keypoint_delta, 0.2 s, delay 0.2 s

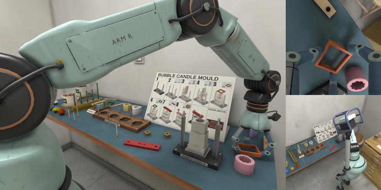R 385 344 504, 0 100 0, -33 0 -94, 63, tips 0 -32 146, 35 20 146, -41 23 146. Base. Camera 1174, 0 26 97, 100 2 0

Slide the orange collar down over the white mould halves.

R475439512466500490535500511t500520493i472486490m529484491 B500500500
